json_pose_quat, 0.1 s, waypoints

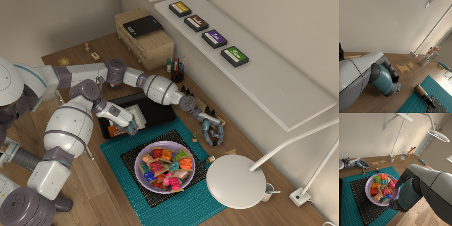R 633 83 320, 3 14 -99, 98 -19 1, 26, tips 21 26 153, 22 90 155, 9 54 93. L 999 332 14, 29 -82 -49, -94 -34 1, 7, tips 23 -39 151, 24 -79 153, 9 -54 86. Camera 1001 -659 1359, -16 64 -76, 97 24 0
{"right": {"position": [0.633, 0.083, 0.320], "rotation": [0.044, -0.769, -0.635, -0.057], "gripper": 0.026, "thumb": [0.021, 0.026, 0.153], "index": [0.022, 0.090, 0.155], "middle": [0.009, 0.054, 0.093]}, "left": {"position": [0.999, 0.332, 0.014], "rotation": [0.292, 0.708, -0.494, 0.411], "gripper": 0.007, "thumb": [0.023, -0.039, 0.151], "index": [0.024, -0.079, 0.153], "middle": [0.009, -0.054, 0.086]}}

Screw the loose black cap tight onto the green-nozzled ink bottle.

{"right": {"position": [0.634, 0.082, 0.320], "rotation": [0.041, -0.768, -0.637, -0.056], "middle": [0.008, 0.055, 0.093]}, "left": {"position": [0.996, 0.340, 0.037], "rotation": [0.291, 0.708, -0.495, 0.411], "gripper": 0.016, "thumb": [0.021, -0.032, 0.153], "index": [0.022, -0.085, 0.155], "middle": [0.009, -0.054, 0.084]}}
